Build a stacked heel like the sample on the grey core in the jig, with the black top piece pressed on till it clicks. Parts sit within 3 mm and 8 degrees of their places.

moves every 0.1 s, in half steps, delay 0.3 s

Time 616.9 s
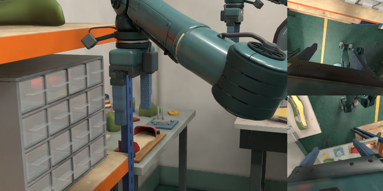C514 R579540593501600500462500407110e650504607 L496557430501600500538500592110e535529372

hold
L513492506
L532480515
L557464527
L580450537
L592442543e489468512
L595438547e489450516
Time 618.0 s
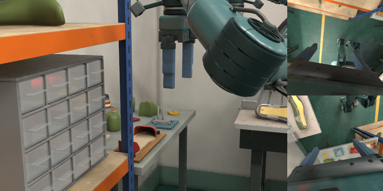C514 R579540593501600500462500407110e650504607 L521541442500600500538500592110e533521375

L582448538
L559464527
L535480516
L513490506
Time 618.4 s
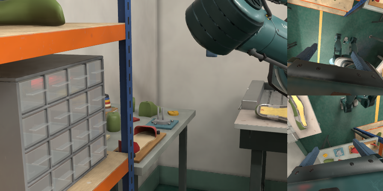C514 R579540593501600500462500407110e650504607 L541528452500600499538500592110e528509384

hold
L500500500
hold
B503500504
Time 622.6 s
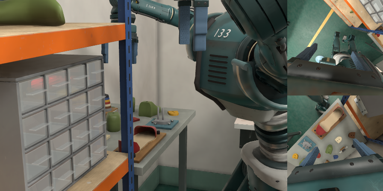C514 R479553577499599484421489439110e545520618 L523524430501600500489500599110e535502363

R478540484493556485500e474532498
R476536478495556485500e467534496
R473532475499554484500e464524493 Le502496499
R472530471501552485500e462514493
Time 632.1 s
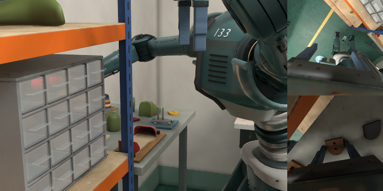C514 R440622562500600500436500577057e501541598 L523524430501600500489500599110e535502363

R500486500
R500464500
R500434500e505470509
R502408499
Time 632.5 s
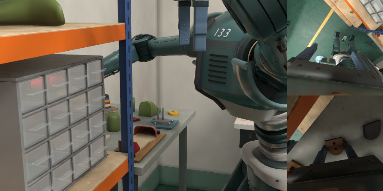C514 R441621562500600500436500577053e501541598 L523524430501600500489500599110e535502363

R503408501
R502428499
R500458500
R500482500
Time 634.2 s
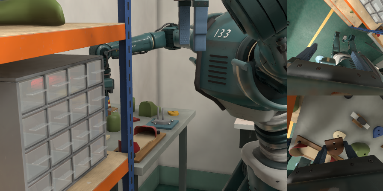C514 R465597579499600500459500591053e531532616 L523524430501600500489500599110e535502363

R598502567499540498500e621510492
R598502567500542500500e616506481
R598502569500542500500e615500471
R598502567499540498500e608500464
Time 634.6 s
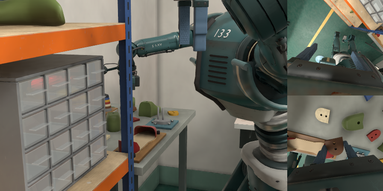C514 R487597595500600500489500599053e558533619 L523524430501600500489500599110e535502363

R595502566499534498500e594502459
R590502563501528497500
R569506549502518499500
R543510530
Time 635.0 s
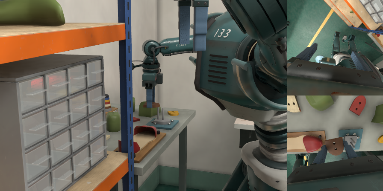C514 R509597610499600499521501598053e584534613 L523524430501600500489500599110e535502363

R521508514
hold
hold
hold
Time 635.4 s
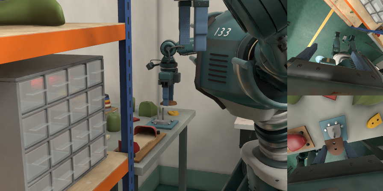C514 R524598620500600500535500594053e597533606 L523524430501600500489500599110e535502363

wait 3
R489502504
R475504506
R467506509e468512519
R467506509
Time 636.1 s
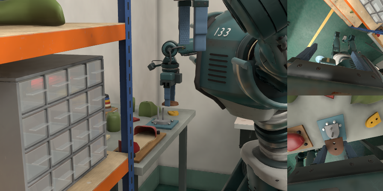C514 R525599621500600500534500594053e598533605 L523524430501600500489500599110e535502363

R475508506
R484508503
R492508502
R498510501
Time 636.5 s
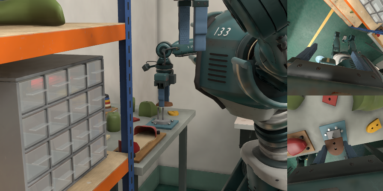C514 R519600622500600500534500594053e592534609 L523524430501600500489500599110e535502363

R500510500
R500510500
hold
R500502500
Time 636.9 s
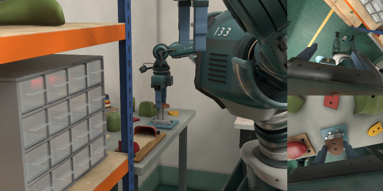C514 R517602623500600500534500594053e590534610 L523524430501600500489500599110e535502363

hold
hold
R500516500
R500534500
R500536500
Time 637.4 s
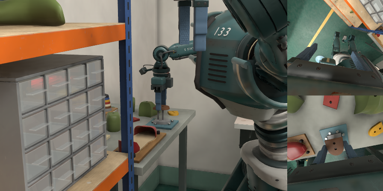C514 R517604623500600500534500594053e589534610 L523524430501600500489500599110e535502363

R500532500e492510502
R500528500
R498522501
R500516500
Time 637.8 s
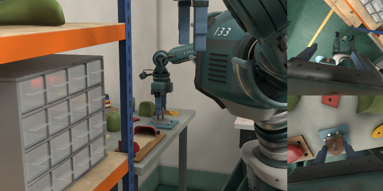C514 R517609623500600500534500594053e588534611 L523524430501600500489500599110e535502363

R500512500
R500506500
R500502500
hold
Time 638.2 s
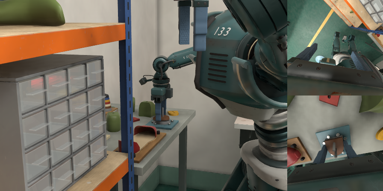C514 R517614623500600500535500594053e587536612 L523524430501600500489500599110e535502363

hold
R500500500500500500520
hold
hold
hold
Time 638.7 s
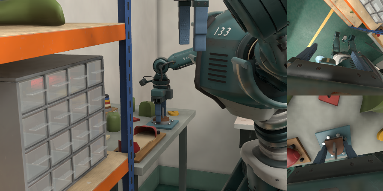C514 R517615623500600500534500594053e587535612 L523524430501600500489500599110e535502363

hold
hold
R500488500
R500466500
R496438495500512500500e509500495
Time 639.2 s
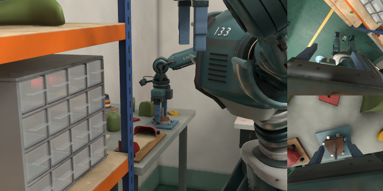C514 R517615623500600500534500594073e587535612 L523524430501600500489500599110e535502363

R486414488498534501500
R462422473498554501500
R431458451499568498500
R409488435499574498500e414502534
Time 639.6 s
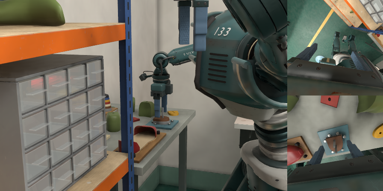C514 R516608623500600500538500593073e588535611 L523524430501600500489500599110e535502363

R404498431500576500500e401504530
R404498431498578501500e396502524
R405498430498578501500e392496517
R404498432500578500500
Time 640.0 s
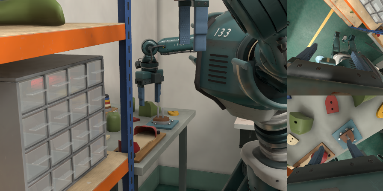C514 R503597613500600500576500565073e577534616 L523524430501600500489500599110e535502363

R405498430500578500500
R408502431499570503500
R412512436499556503500
R431524451500536500500
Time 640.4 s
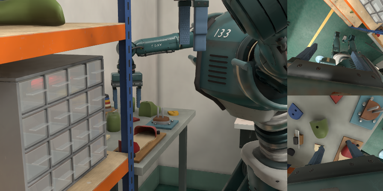C514 R482597598500600500599500511073e553533619 L523524430501600500489500599110e535502363

R463536472500516500500
R487534492
R498516501
hold
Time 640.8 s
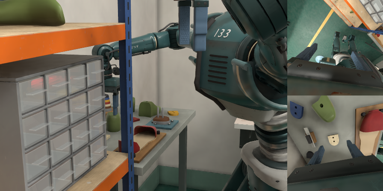C514 R463600584501600500595499469073e530532616 L523524430501600500489500599110e535502363

hold
hold
hold
R497520499500498500500
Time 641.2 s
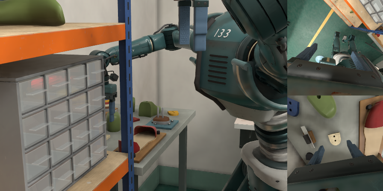C514 R462604583500600500595500468073e528533615 L523524430501600500489500599110e535502363

R497542499500496500500
R497558499500496500500
R499564498
R500554500500498500500
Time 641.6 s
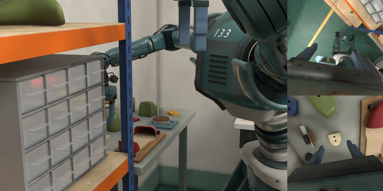C514 R461607583500600500595500469073e527533615 L523524430501600500489500599110e535502363

R500536500
R500520500
R500508500
hold
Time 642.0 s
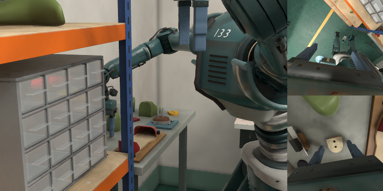C514 R461619582500600500596500470073e524536613 L523524430501600500489500599110e535502363

hold
R500500500500500500464
hold
hold
hold
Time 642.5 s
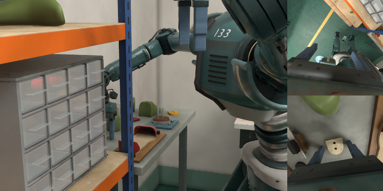C514 R461621582500600500596500471073e523536613 L523524430501600500489500599110e535502363

hold
hold
R500486500
R500464500
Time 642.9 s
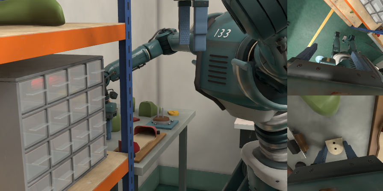C514 R461621582500600500596500471051e523536613 L523524430501600500489500599110e535502363

R500434500
R502408499
R503408501500500500500
R502428499
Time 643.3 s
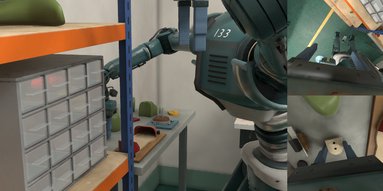C514 R461617582500600500596500470050e524536613 L523524430501600500489500599110e535502363

R500458500e503486501 Le500500500
R500484500
R500496500
hold
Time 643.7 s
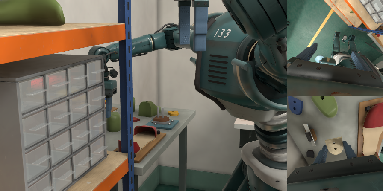C514 R461599582499600500596500471050e528533615 L523524430501600500489500599110e535502363

hold
R519500513500496500500
R542500526500486500500
R571502542500462500500
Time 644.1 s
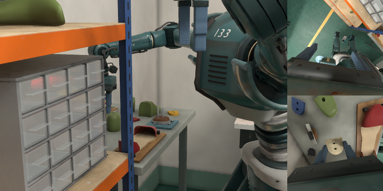C514 R461597582500600500596500471050e528531615 L523524430501600500489500599110e535502363

R589502553500438500500
R597500559500424500500
R600500560502418499500
R600502560502418499500e615512490
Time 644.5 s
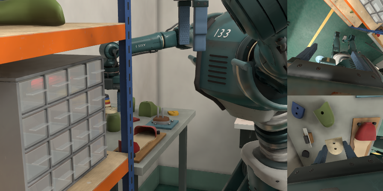C514 R473597589500600500600500491050e539532618 L523524430501600500489500599110e535502363

R599502558502418499500e616512481
R599502558501416497500e613506473
R600502560501418497500e606500465
R599502558500426500500e598498457
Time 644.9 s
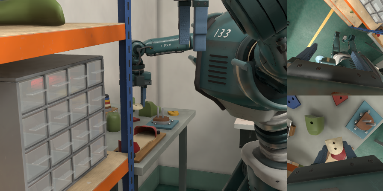C514 R495597603499600500586501550050e565534618 L523524430501600500489500599110e535502363

R591502554500438500500e587492457
R566510541500462500500e553498468
R539518523501484497500
R516514511
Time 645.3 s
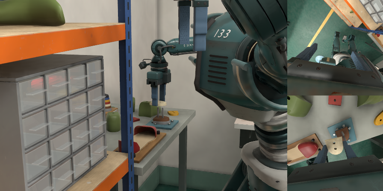C514 R517597616499600499545501590050e589535611 L523524430501600500489500599110e535502363

hold
R500500500
hold
hold
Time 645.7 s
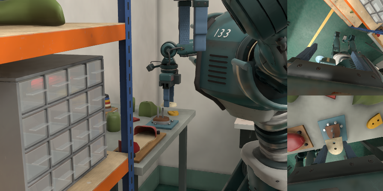C514 R524600620500600500533500594050e597534606 L523524430501600500489500599110e535502363

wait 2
R490502503
R479504507
R471504509
R471504509
R477506507
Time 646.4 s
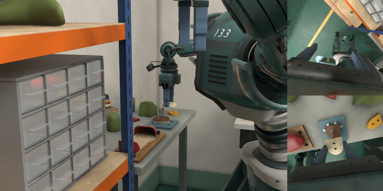C514 R524600621500600500533500594050e596534606 L523524430501600500489500599110e535502363

R485506505501500502500
R492508502
R498508501
R500510500
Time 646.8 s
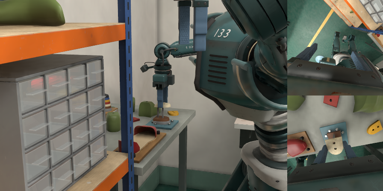C514 R518601623500600500533500594050e591534610 L523524430501600500489500599110e535502363

R500510500
R500506500
hold
hold
